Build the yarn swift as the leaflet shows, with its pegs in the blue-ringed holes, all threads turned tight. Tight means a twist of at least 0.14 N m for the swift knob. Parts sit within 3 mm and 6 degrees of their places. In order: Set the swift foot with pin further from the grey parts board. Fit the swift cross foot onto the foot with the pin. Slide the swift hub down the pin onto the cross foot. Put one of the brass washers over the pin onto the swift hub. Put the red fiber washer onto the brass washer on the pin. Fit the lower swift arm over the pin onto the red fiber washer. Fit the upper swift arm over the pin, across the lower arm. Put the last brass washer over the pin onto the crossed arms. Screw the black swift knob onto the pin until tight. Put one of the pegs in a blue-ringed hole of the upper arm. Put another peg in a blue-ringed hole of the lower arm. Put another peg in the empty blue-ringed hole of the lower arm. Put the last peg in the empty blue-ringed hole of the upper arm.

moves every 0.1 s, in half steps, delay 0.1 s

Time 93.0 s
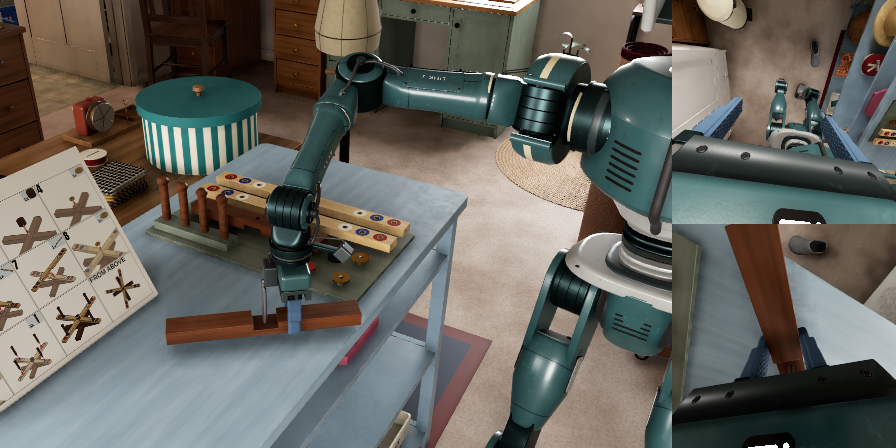C531 R487684480501600501518501402039e515600542 L631591416499600501418499557110e705550408

hold
hold
R500508500
R500516500
R500520500
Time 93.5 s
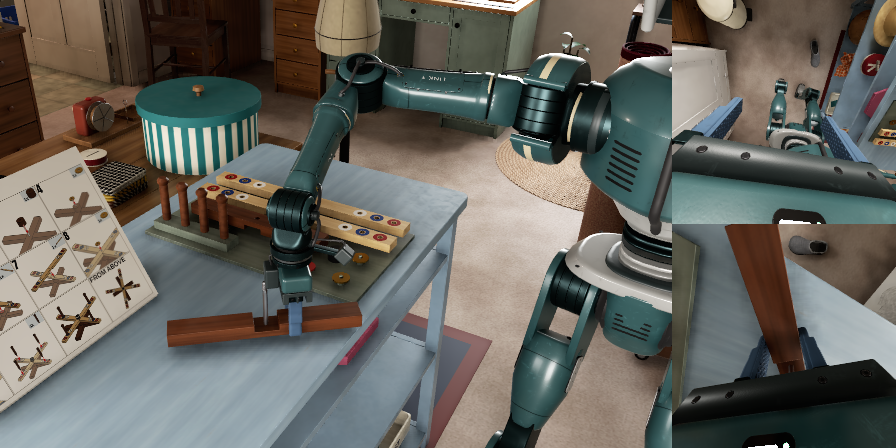C531 R487685480500600500519500402039e515600542 L631591416499600501418499557110e705550408

R500520500
R500518500e499512497
R502516501e498514499
R500510500e498508499
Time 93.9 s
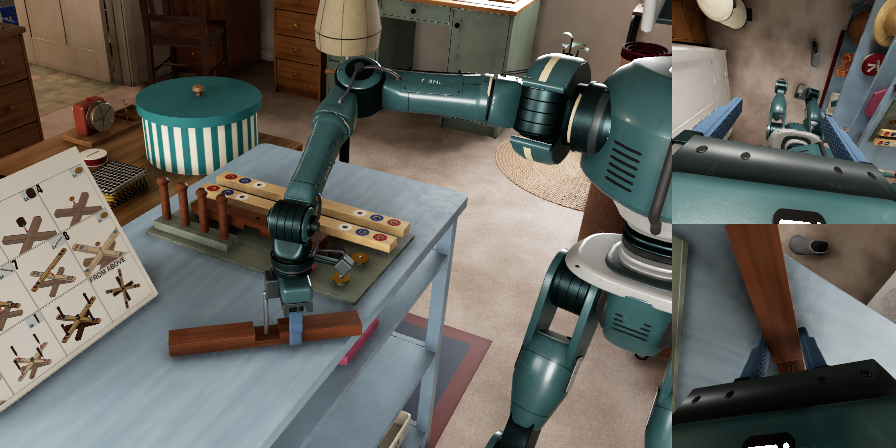C531 R488690480500600501519501402039e515602541 L631591416499600501418499557110e705550408

Re499502502
hold
hold
R500504500500500500513
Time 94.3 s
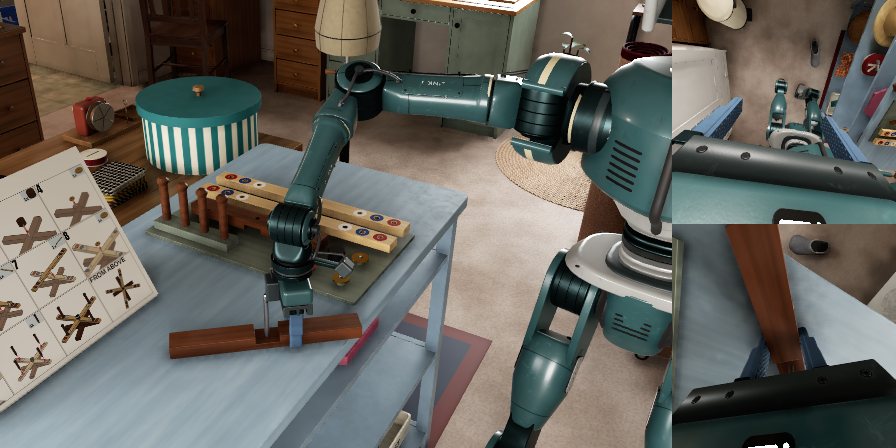C531 R488691480500600501519500402039e514603541 L631591416499600501418499557110e705550408

hold
hold
hold
hold
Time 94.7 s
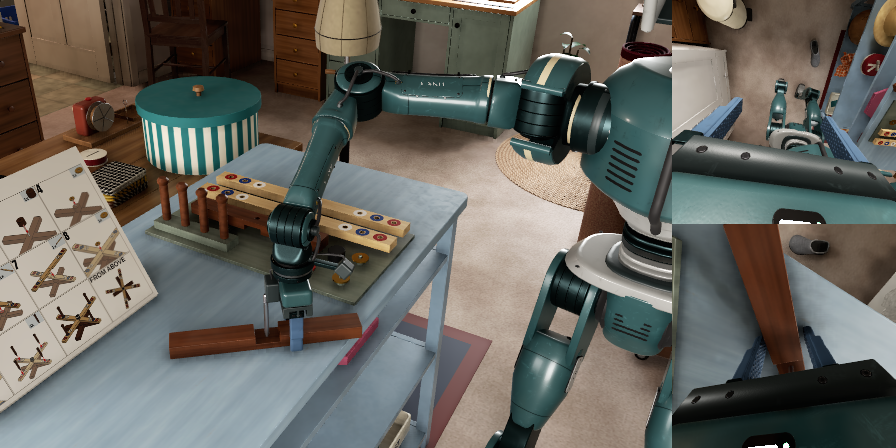C531 R487691480501600501519501402052e514603541 L631591416499600501418499557110e705550408

hold
R500476500
R498450504500502500505
R495432522500506500500
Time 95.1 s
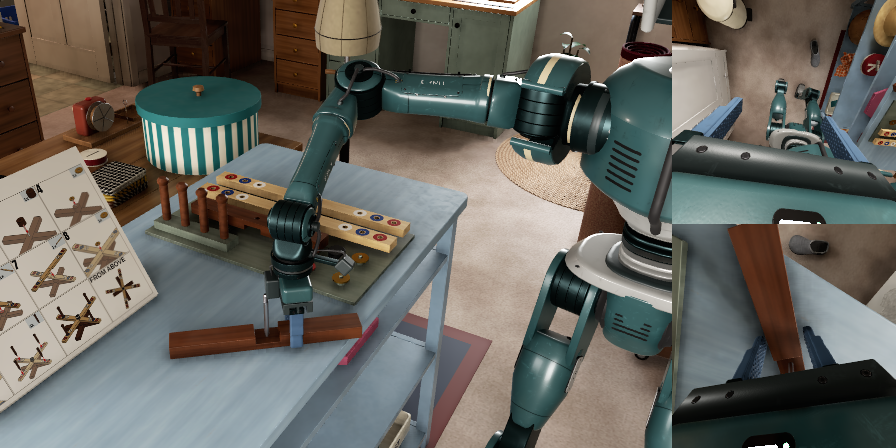C531 R488688480500600500519500402052e515603541 L631591416499600501418499557110e705550408

R492432544500510500500
R487450575500518500500
R484472598502526501500
R482482608500528500500
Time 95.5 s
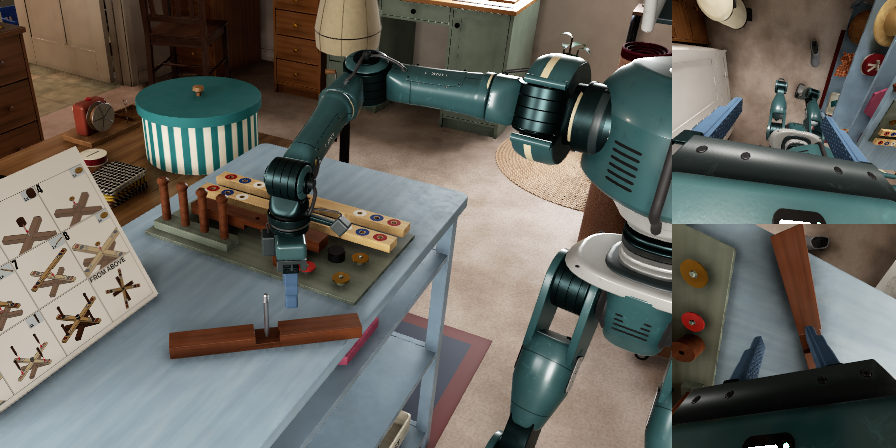C531 R485675492500600500508500400057e518602554 L631591416499600501418499557110e705550408

R481482609500528500500
R481482609500528500500
R483484606502528501500
R481482605502528501500
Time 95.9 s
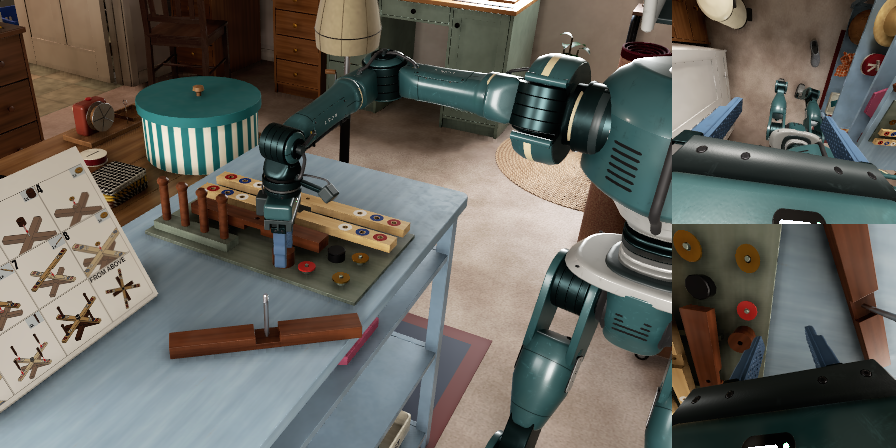C531 R482672516500600500486500401057e528606571 L631591416499600501418499557110e705550408

R479482609502528501500e542522544
R481482609500526500500e542524540
R482484608500526500500e540518535
R483484604502528501500e534512528
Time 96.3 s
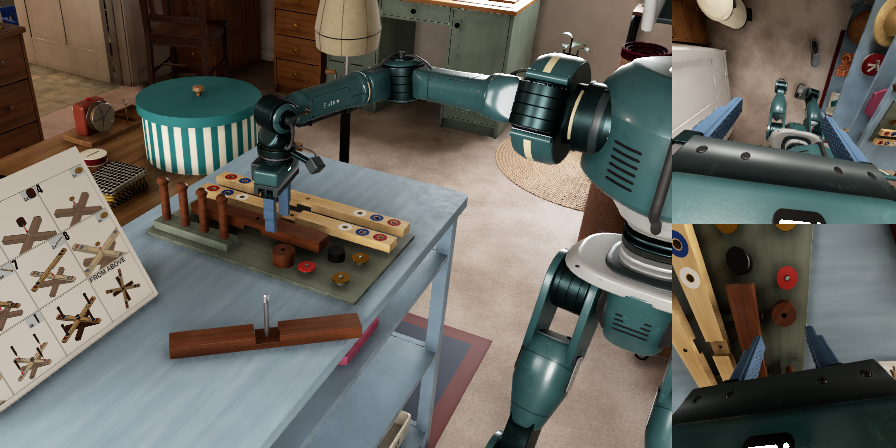C531 R477668540500600500466500406057e537610582 L631591416499600501418499557110e705550408

R484486593502526501500e526508520
R488498569500518500500e513508510
R493510541501510498500
R497510518
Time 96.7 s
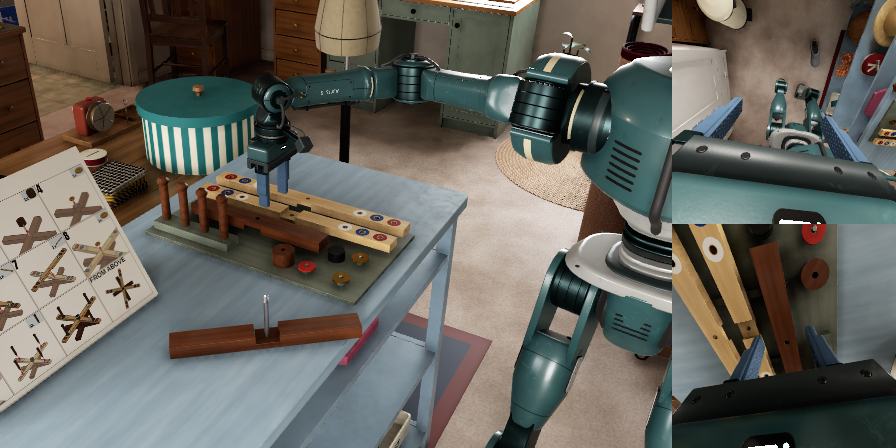C531 R475666558500600500451500413057e543613586 L631591416499600501418499557110e705550408

R500504504502500501500
hold
hold
hold
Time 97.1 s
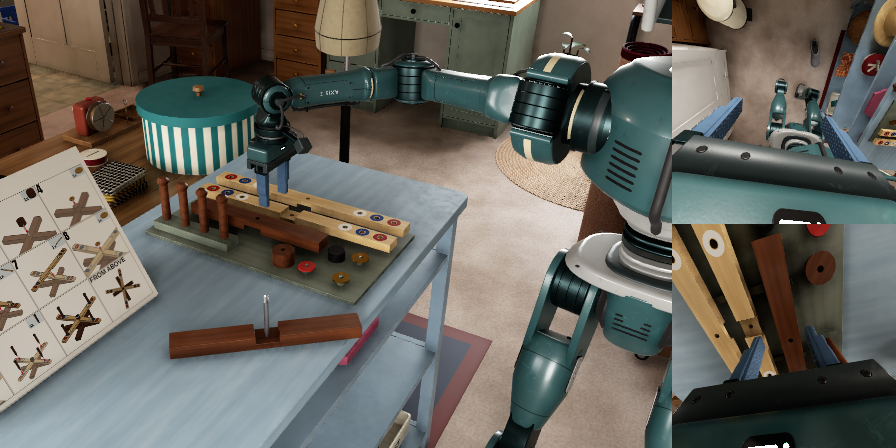C531 R475667559500600501451501413057e543613587 L631591416499600501418499557110e705550408

R499518497
R497536497498500499500
R497550497
R499556497
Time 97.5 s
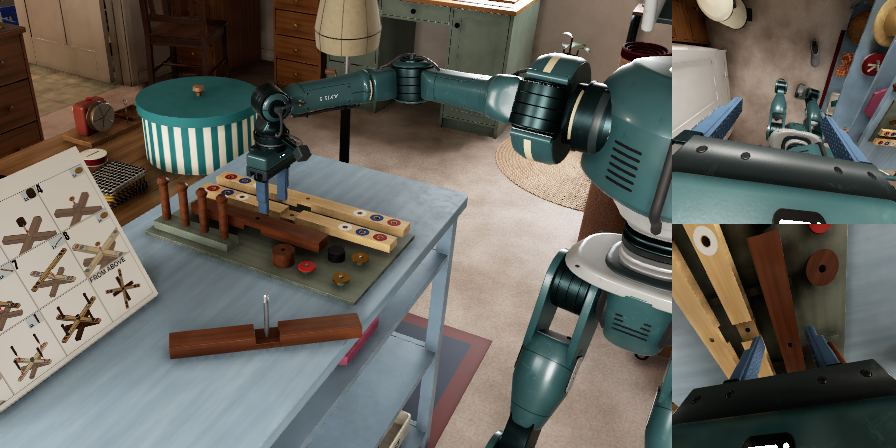C531 R474672559501600500451500413057e543613586 L631591416499600501418499557110e705550408

R500550500e497506497
R500540500e497508497
R500532500
R502526501
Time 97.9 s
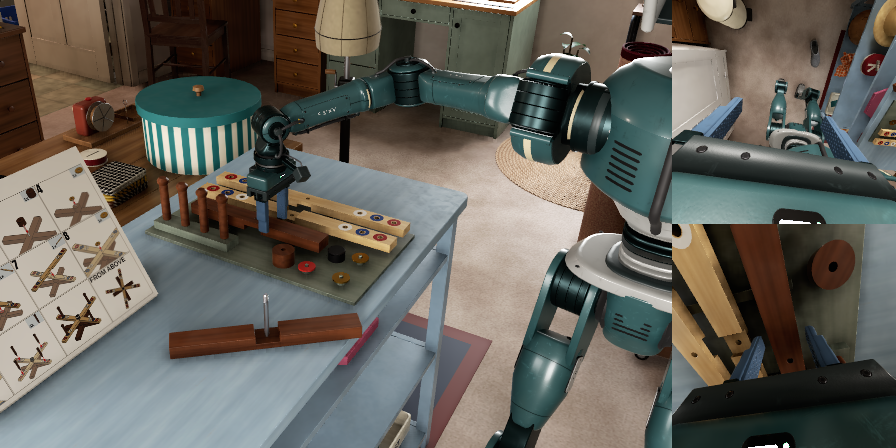C531 R474683558501600500451500413057e542613585 L631591416499600501418499557110e705550408

R500514500
hold
R500500500
R500500500500500500460
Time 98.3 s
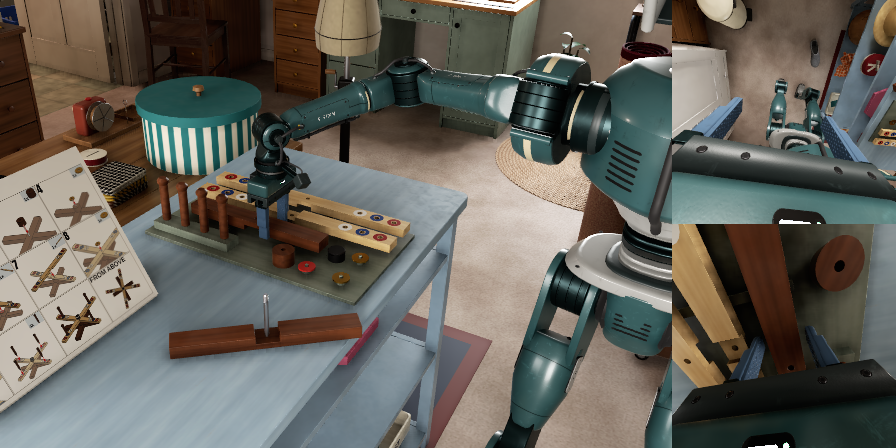C531 R474686558501600500451500413057e541613585 L631591416499600501418499557110e705550408

R500500500500500500460
R500500500500500500460
R500500500500500500460
R500500500500500500490
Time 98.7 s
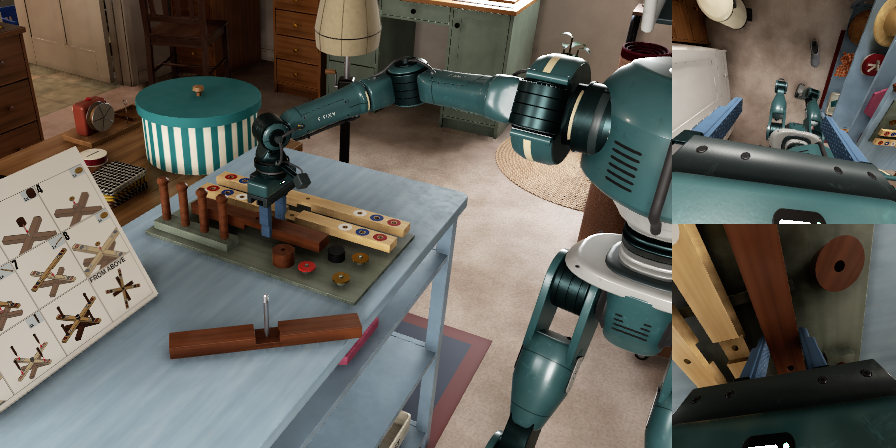C531 R474686558500600500451500413040e541613585 L631591416499600501418499557110e705550408

R500500500500500500490
R500500500500500500490
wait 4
R500476500
R500450500
R501424498
R502406496e505498504
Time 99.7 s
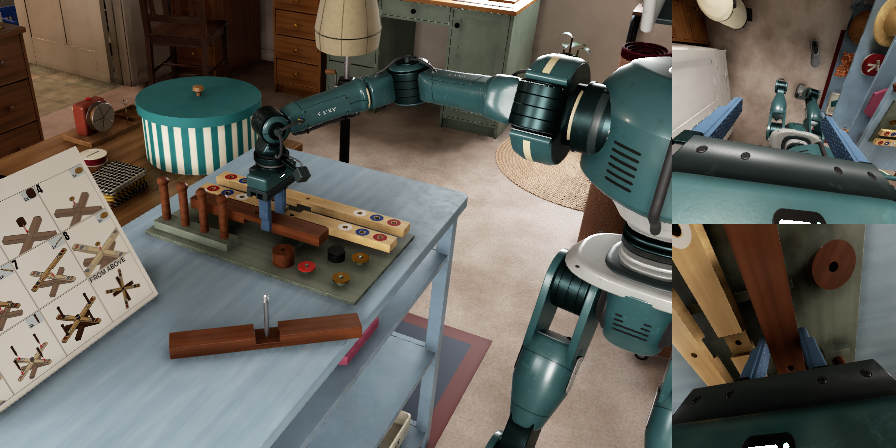C531 R474680558501600500451500413039e542613586 L631591416499600501418499557110e705550408

R499400487e498496499
R497406471500502500500e485494489
R499432443500512500500
R497460420500524500500
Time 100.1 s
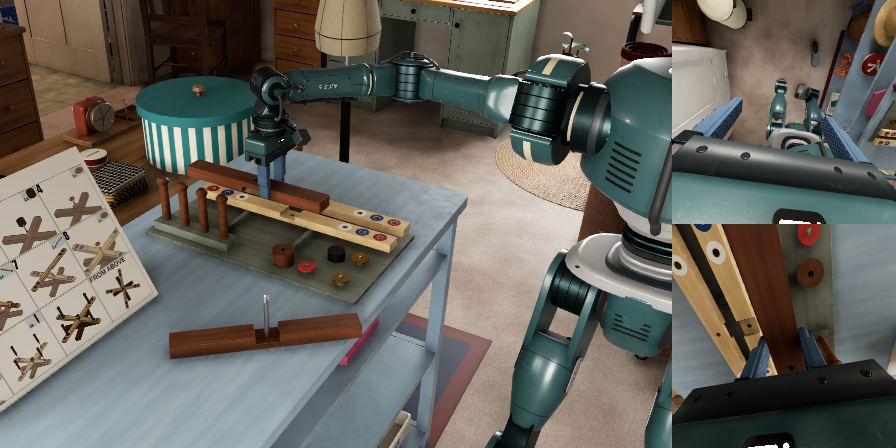C531 R474660555501600500450500413039e542612585 L631591416499600501418499557110e705550408

R496482404500530500500
R497496396500530500500
R498502394500528500500
R497502396500528500500
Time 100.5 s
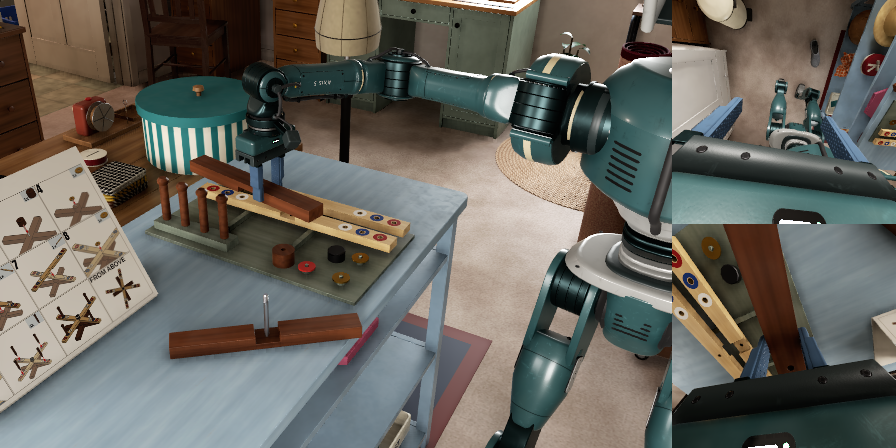C531 R473655535501600500433500426039e534608578 L631591416499600501418499557110e705550408

R496502394499530502500
R496502394499530502500
R496502394500528500500
R497500396500528500500e463476425
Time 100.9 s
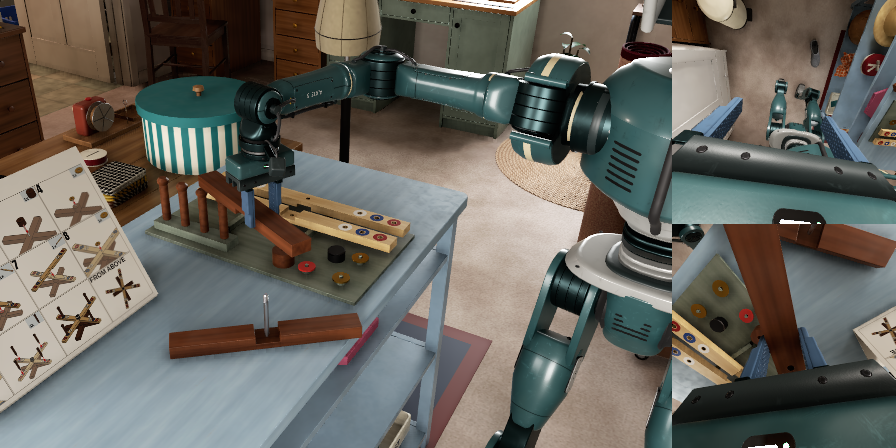C531 R473655512500600500418500442039e524603566 L631591416499600501418499557110e705550408

R498500394500528500500e468472423
R498500394499528502500
R497500396499528502500
R496502398500528500500
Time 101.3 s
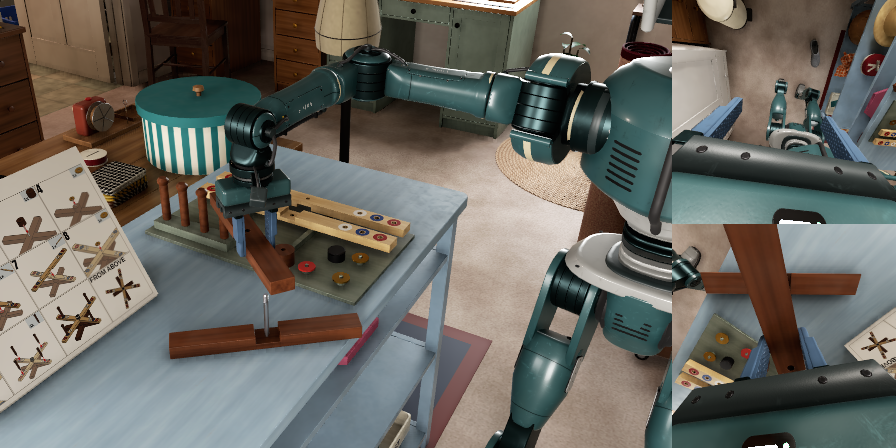C531 R472656489501600500408501461039e517598548 L631591416499600501418499557110e705550408

R496504413500526500500
R497508436500520500500
R500520459500512500500
R501528478
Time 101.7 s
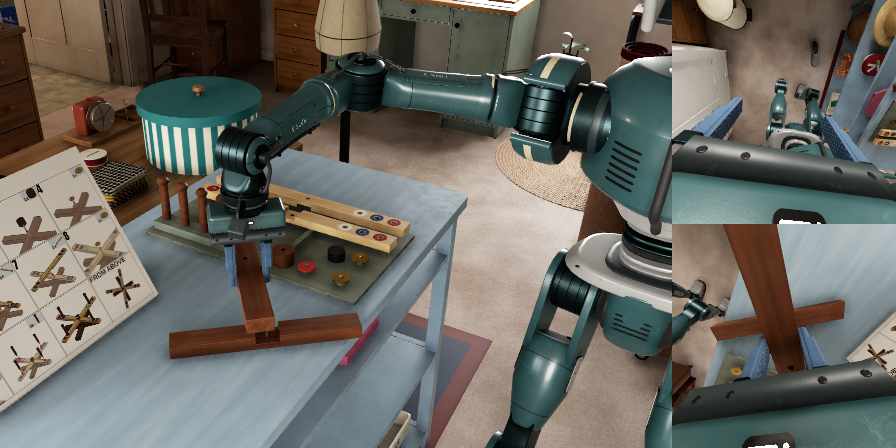C531 R471657470501600500402501480039e513597531 L631591416499600501418499557110e705550408

R500520491
R499506497
hold
hold
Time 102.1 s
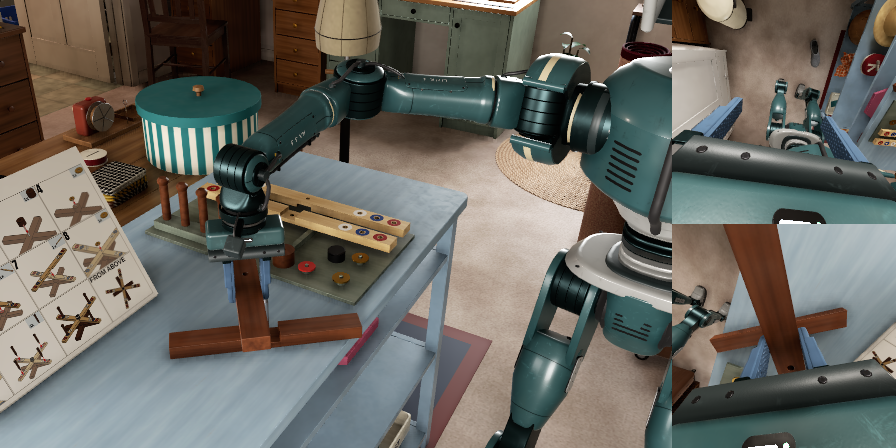C531 R471661467501600500402501481039e513598528 L631591416499600501418499557110e705550408

hold
R518510503500500500500
R536520507
R535526509
R526526505
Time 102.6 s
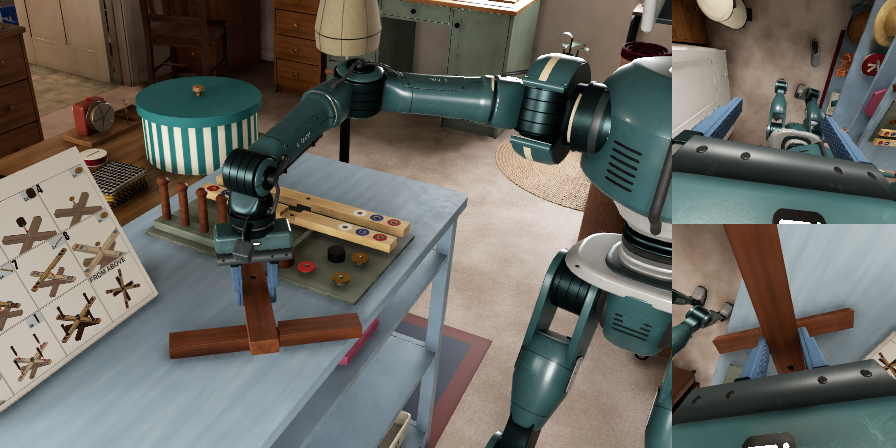C531 R475664468501600500402501481039e513599531 L631591416499600501418499557110e705550408

R514526502
R504524500
R502514501
R499504502500500500500
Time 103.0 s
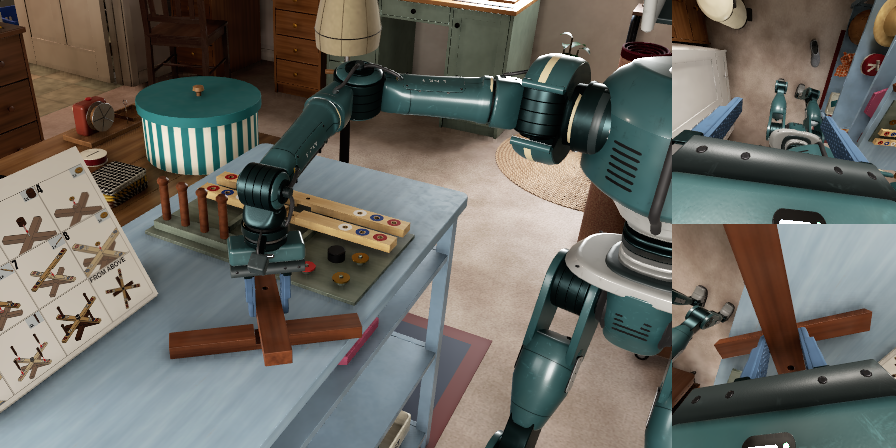C531 R478669468501600500402501481039e513600532 L631591416499600501418499557110e705550408

hold
R500498500
R500498500500500500500
R500504500
R501512498
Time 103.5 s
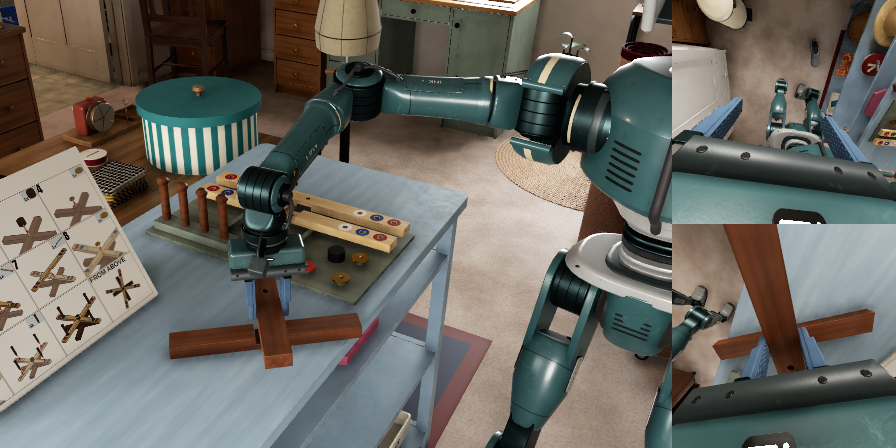C531 R478670468501600499402501481039e513601532 L631591416499600501418499557110e705550408

R501514498
R500512500
hold
R500502500
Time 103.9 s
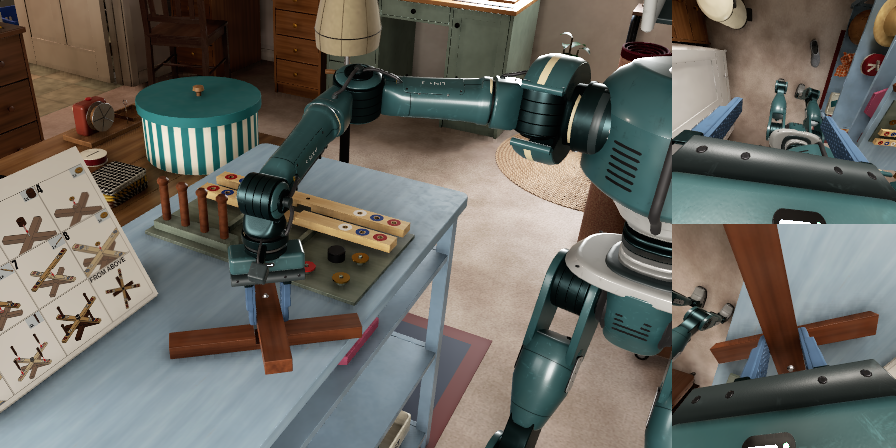C531 R478673468501600499402501481039e513602532 L631591416499600501418499557110e705550408

hold
hold
R502514501
R502532501
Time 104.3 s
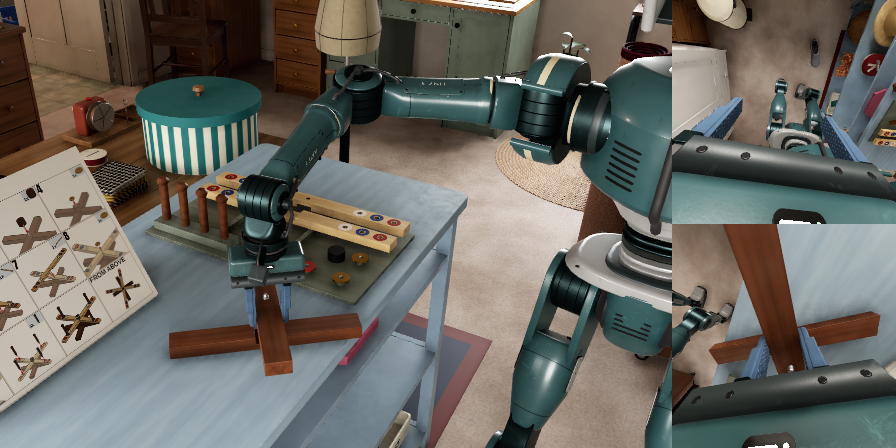C531 R478674468501600499402501481039e513602532 L631591416499600501418499557110e705550408

R500540500
R501540498
R502534501
R500524500
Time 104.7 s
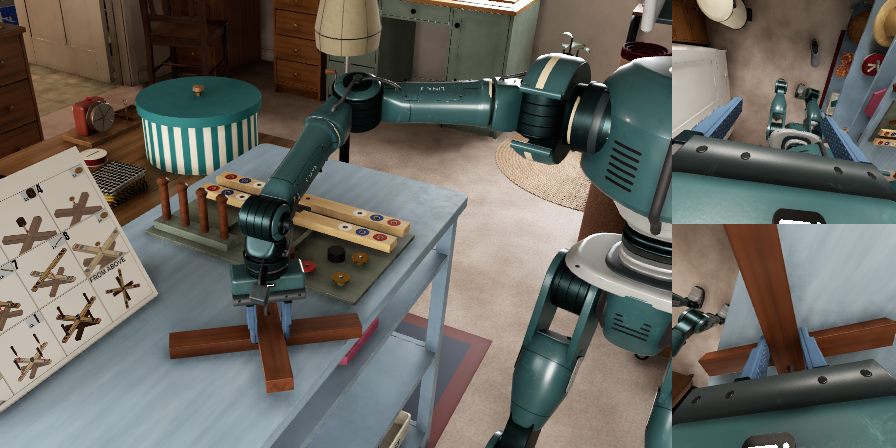C531 R479682468501600499402501481039e513605530 L631591416499600501418499557110e705550408

R500512500
hold
hold
R500510500e500498496
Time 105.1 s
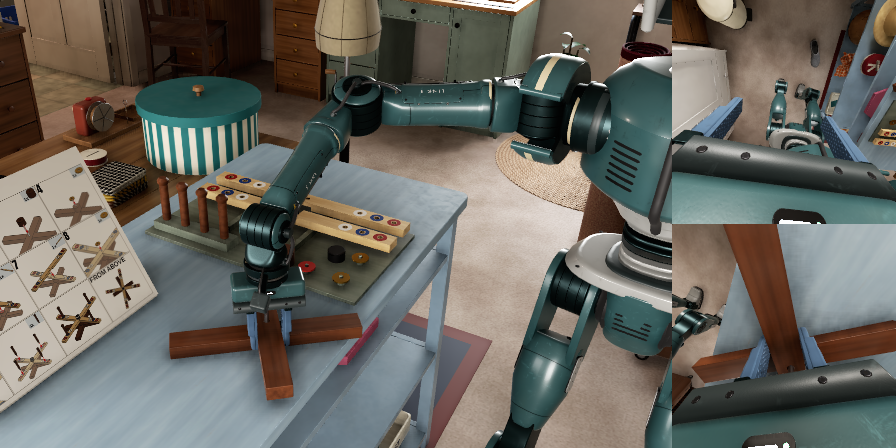C531 R478685468501600499402501481039e513606529 L631591416499600501418499557110e705550408

R500522500e500504491
R500522500e500506491
R502518501e499506493
R502510501e500500496
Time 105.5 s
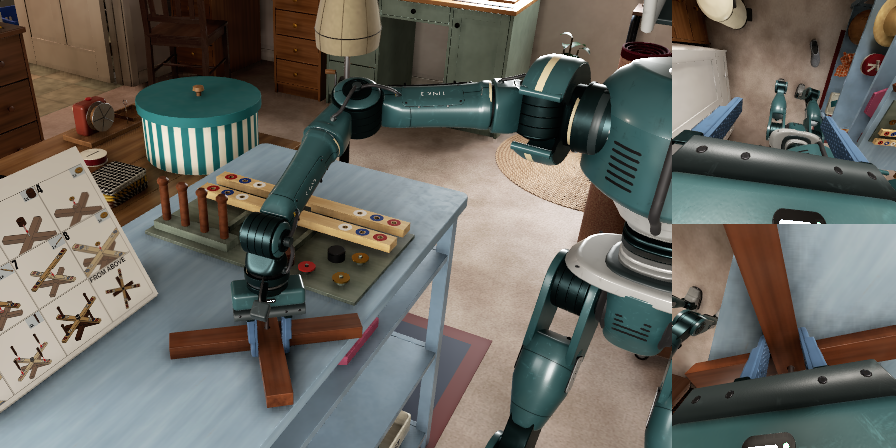C531 R478689468501600499402501481039e513607528 L631591416499600501418499557110e705550408

hold
hold
hold
R500502500498500499512
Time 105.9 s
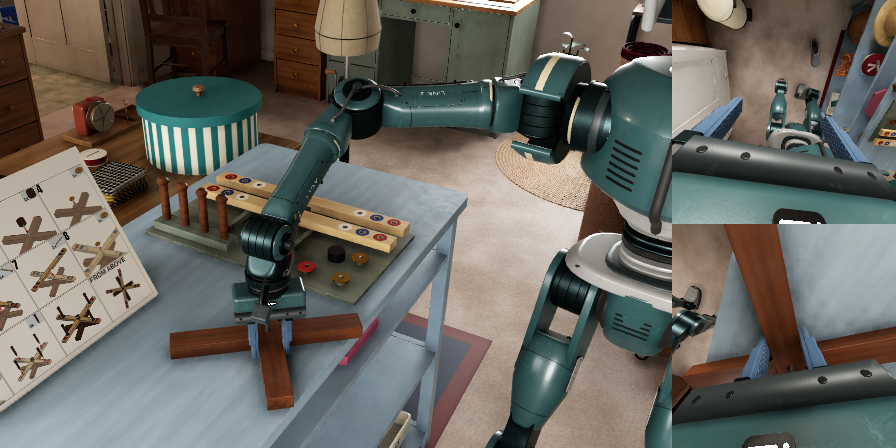C531 R479690468501600500402501481039e513606527 L631591416499600501418499557110e705550408

hold
hold
hold
hold
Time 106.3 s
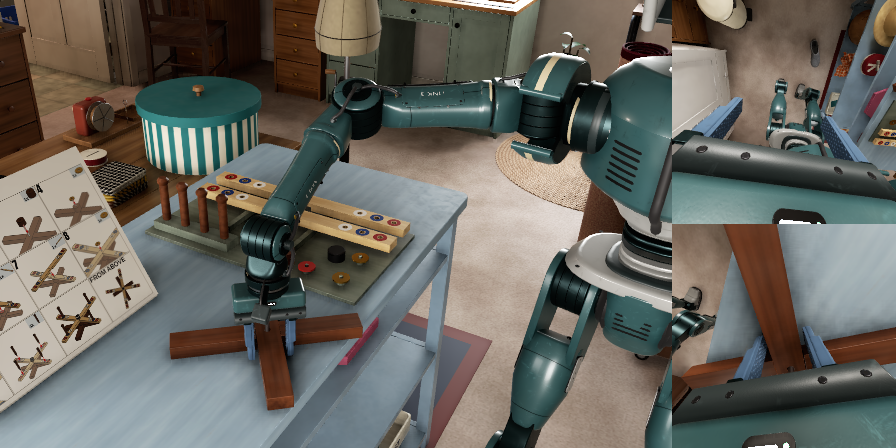C531 R479690468501600499402501481051e513607528 L631591416499600501418499557110e705550408

hold
R500476500
R500450500
R498426504
R500414511500498500510
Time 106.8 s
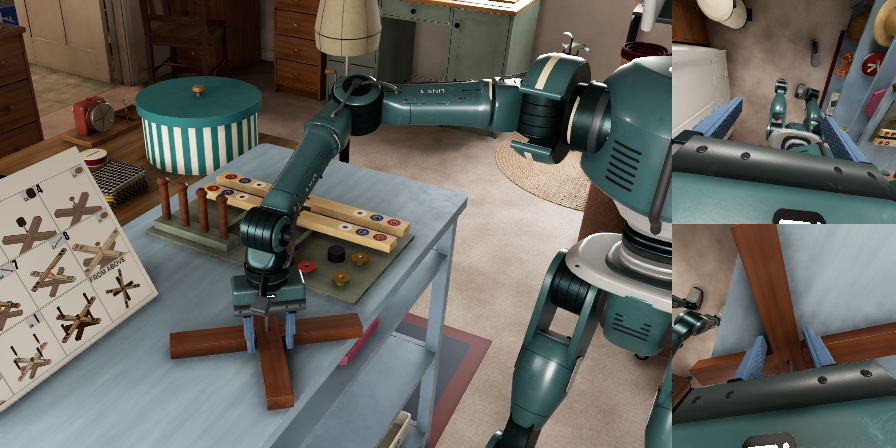C531 R479685468501600499402501481051e513605529 L631591416499600501418499557110e705550408

R500418530500484500500
R502436551502468501500
R501460568502450501500
R502478581500436500500
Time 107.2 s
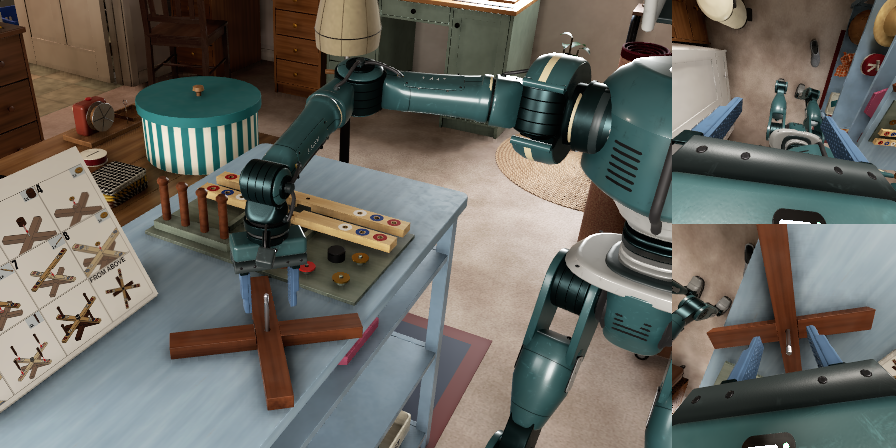C531 R479668474501600499405500470061e514600539 L631591416499600501418499557110e705550408

R502488592500430500500
R502492597500430500500
R503494599500430500500
R502494601500428500500
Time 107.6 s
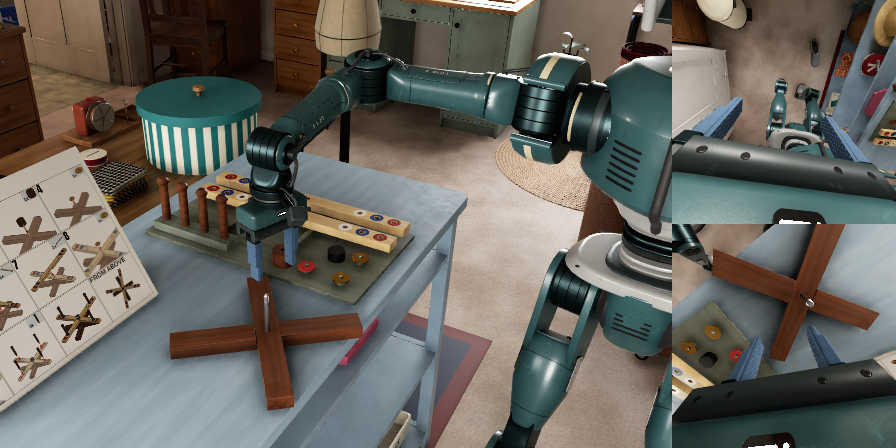C531 R479665494501600499431500427061e519602556 L631591416499600501418499557110e705550408

R502492601500426500500
R501492598500428500500
R504494597502428501500e547522557
R502498592502430501500e544524550
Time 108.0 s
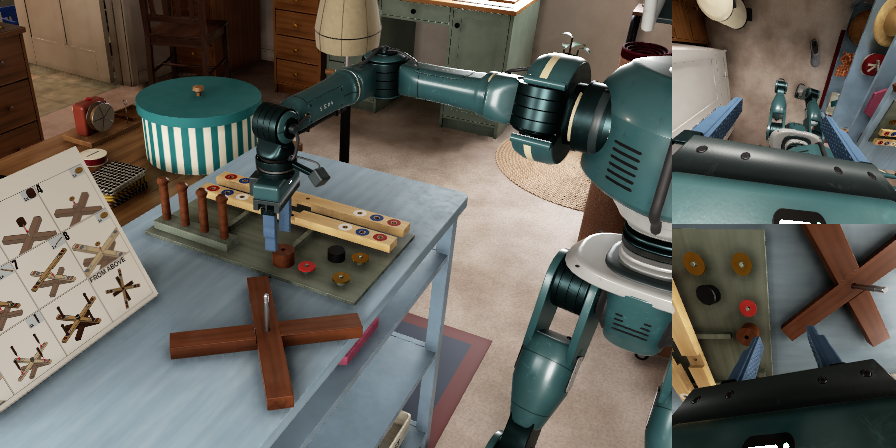C531 R480663516501600499479499402061e529605572 L631591416499600501418499557110e705550408

R502506577500440500500
R501518559500454500500
R502530536500474500500
R500536520
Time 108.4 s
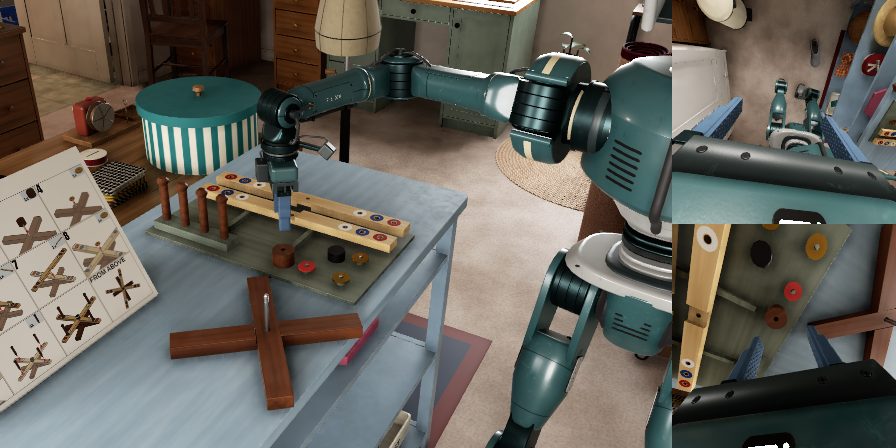C531 R480664533501600499523499403061e537609581 L631591416499600501418499557110e705550408

R499524508
hold
hold
hold
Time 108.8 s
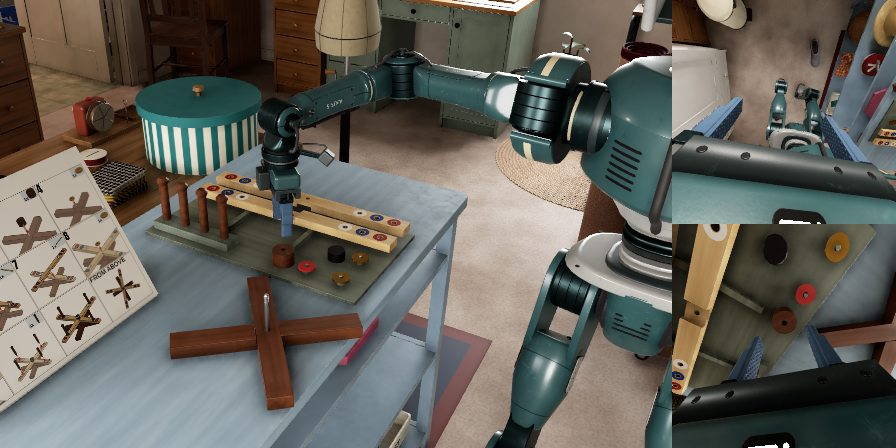C531 R480669535501600499527499404061e538609582 L631591416499600501418499557110e705550408

R500516500
R500534500
R500548500
R501554498
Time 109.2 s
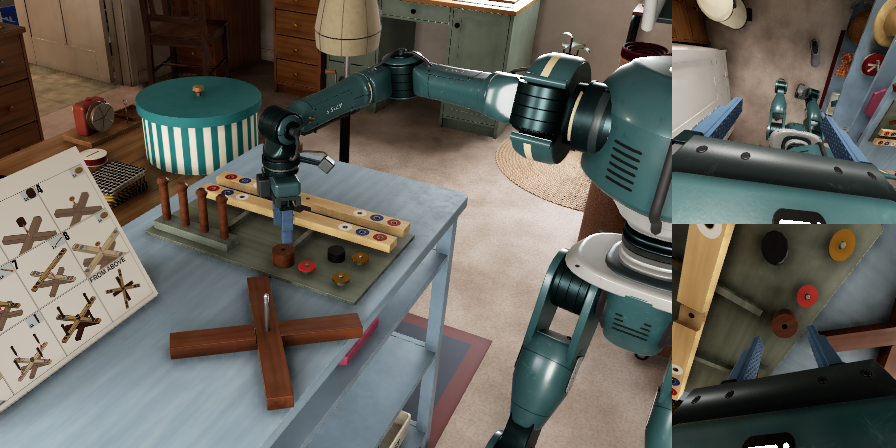C531 R480674535501600499527499404061e538609582 L631591416499600501418499557110e705550408

R500548500
R500538500e497502497
R500530500e497504497
R500524500e497502497
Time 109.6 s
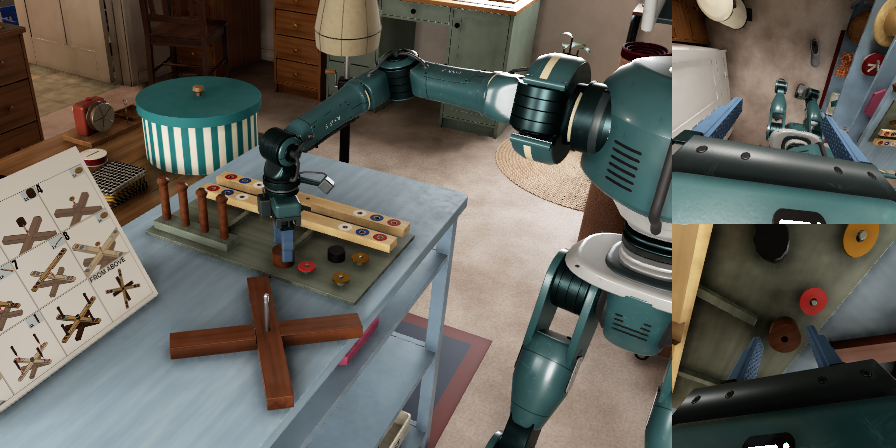C531 R481684535501600499527499404061e536608581 L631591416499600501418499557110e705550408

R500516500
hold
hold
R500498500500500500460
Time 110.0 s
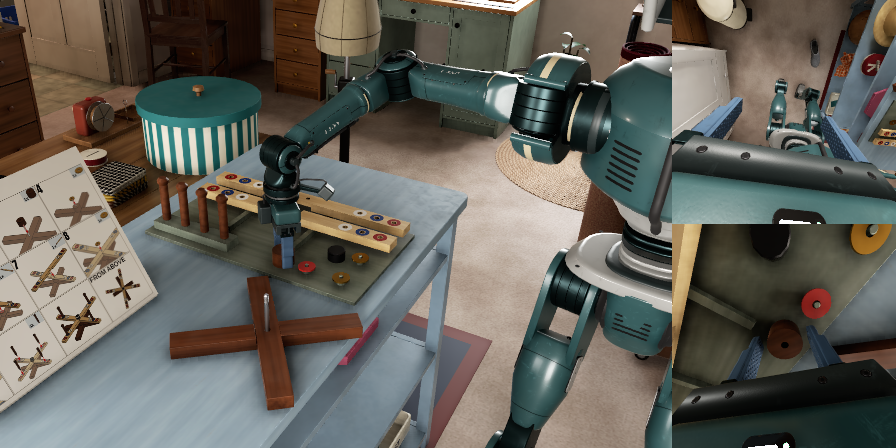C531 R480687535501600499527499404061e535608580 L631591416499600501418499557110e705550408

R500498500500500500460
R500500500500500500460
R500500500500500500460
R500500500500500500490
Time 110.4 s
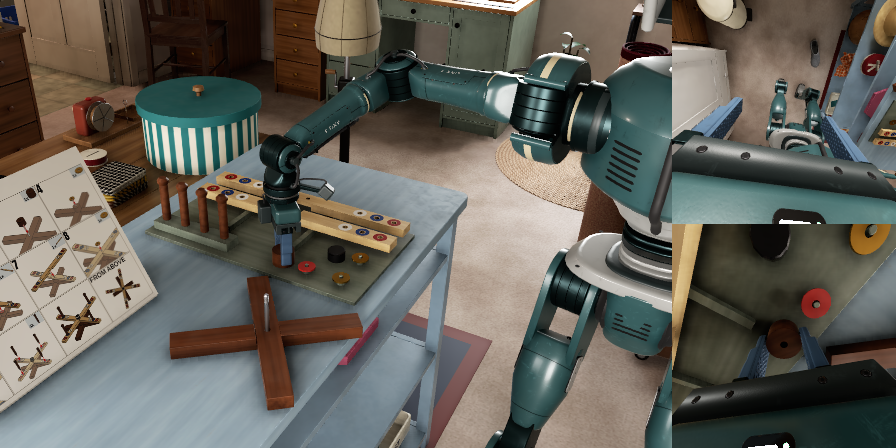C531 R480687535501600499527499404042e535608580 L631591416499600501418499557110e705550408

R500500500500500500490
R500500500500500500490
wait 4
R501478498
R501454492500498500500
R501444468500482500500
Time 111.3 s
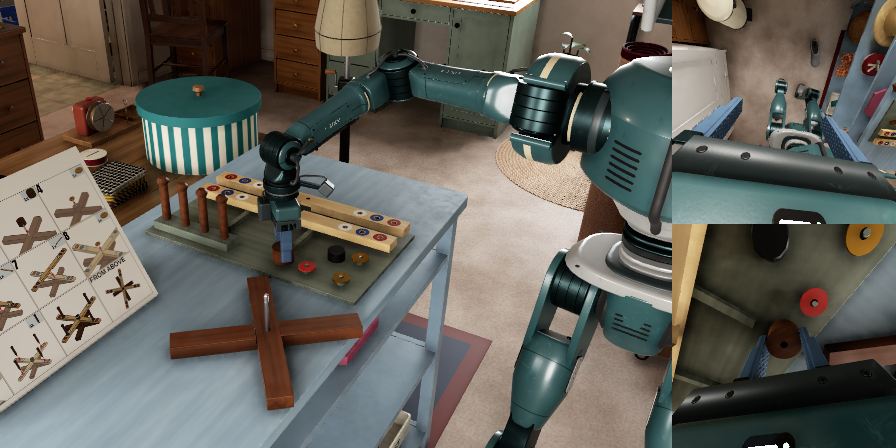C531 R481684535501600499527499404041e536608580 L631591416499600501418499557110e705550408

R499444443500464500500
R497448420500450500500
R498454408500444500500
R500458404500442500500
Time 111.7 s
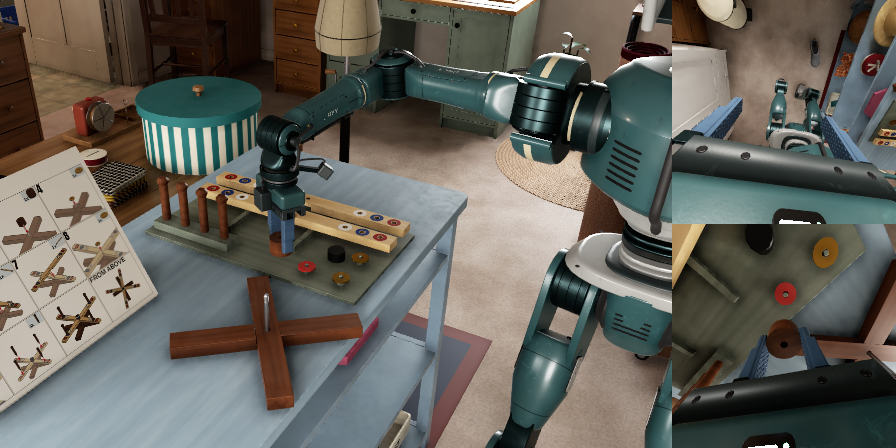C531 R480672522501600499554499416041e532607576 L631591416499600501418499557110e705550408

R500458404500440500500
R497458405499442502500
R497458405498442499500
R500464415498444499500
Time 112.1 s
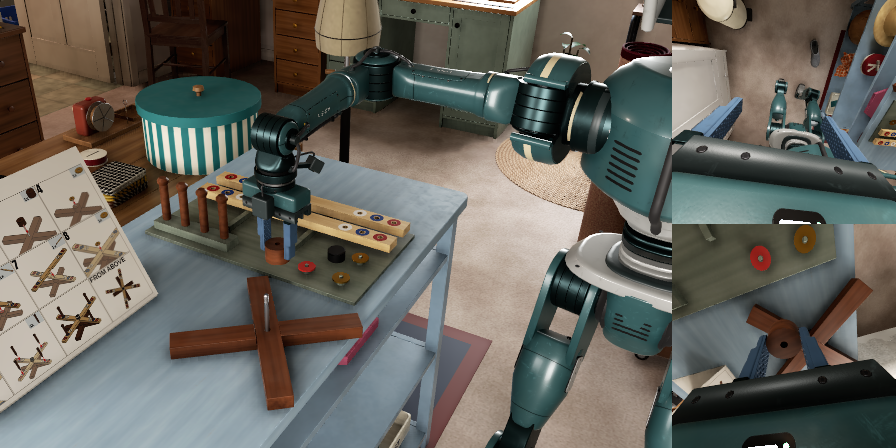C531 R480662501501600499585499447041e523603564 L631591416499600501418499557110e705550408

R500474430499450502500e479480447
R498498454499470502500
R499518473500490500500
R500520489
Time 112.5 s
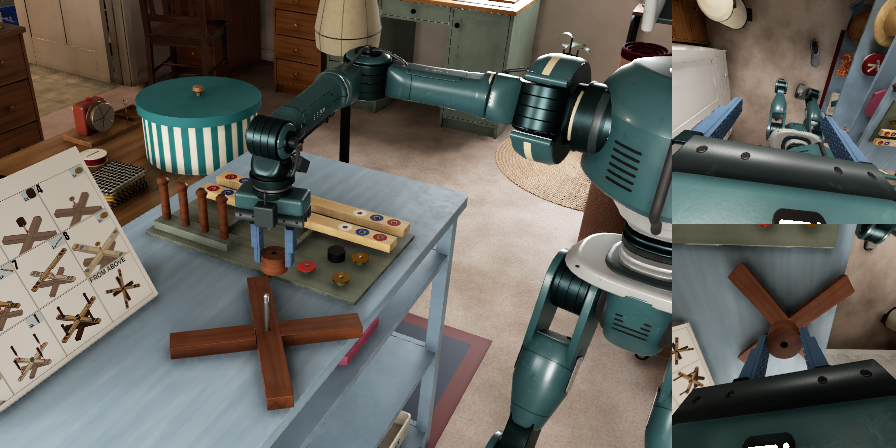C531 R480659487501600499597499475041e518599552 L631591416499600501418499557110e705550408

hold
hold
hold
R500500500
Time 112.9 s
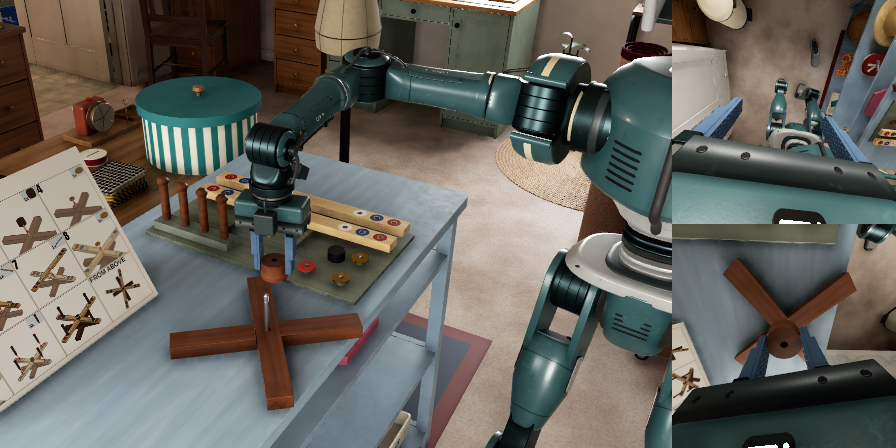C531 R480661486501600499597499475041e517599550 L631591416499600501418499557110e705550408

hold
R499500497
R494502480
R486504461
R485508459
R489514469
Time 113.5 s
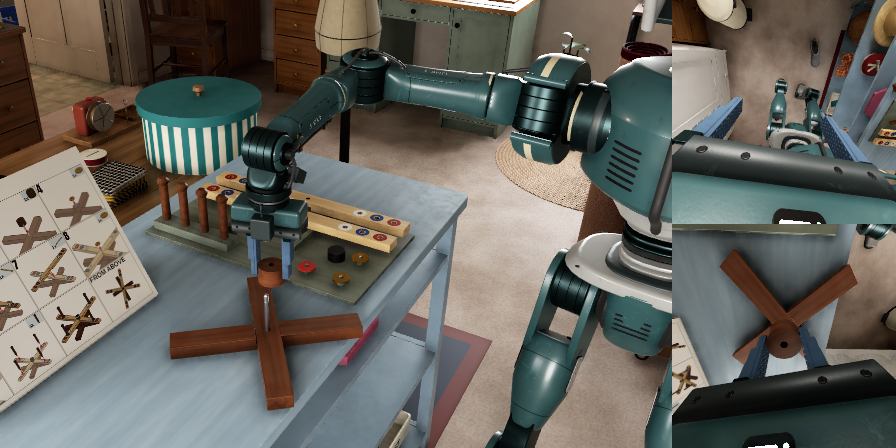C531 R478661482501600500597499475041e516599546 L631591416499600501418499557110e705550408

R494520484
R498522495
R500516500
hold
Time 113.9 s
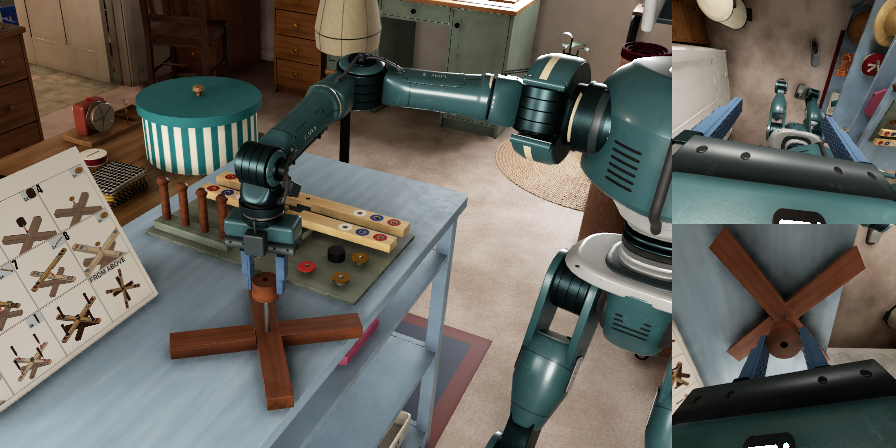C531 R477665478501600500597499475041e515599541 L631591416499600501418499557110e705550408

hold
hold
R500506500
R500512500
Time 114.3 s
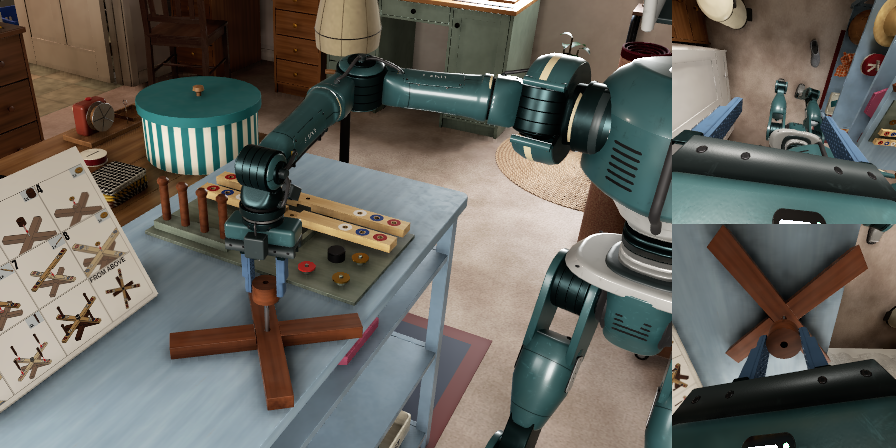C531 R477666478501600499597499475041e515600541 L631591416499600501418499557110e705550408

R500516500
R500514500
R500508500
hold
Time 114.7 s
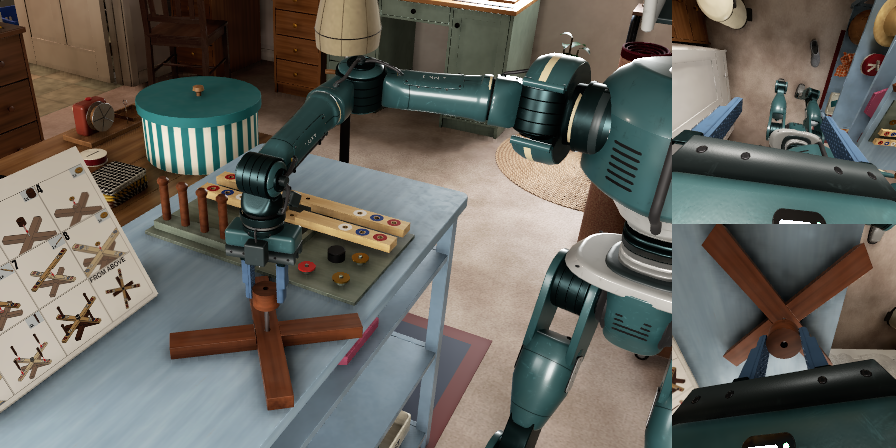C531 R477669478501600499597499475041e515600541 L631591416499600501418499557110e705550408

hold
R500520500
R500540500
R500552500
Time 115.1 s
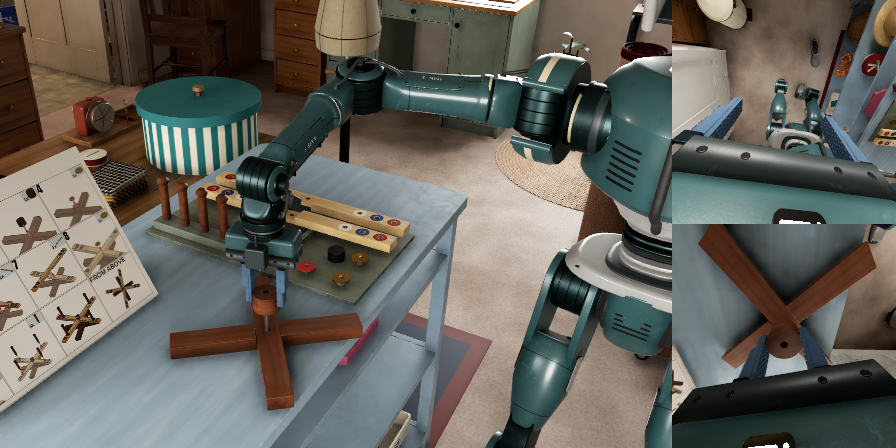C531 R477672478501600500597499474041e514601540 L631591416499600501418499557110e705550408

R502552501
R503542499e497506492
R500528500e499502493
R500512500e499500497
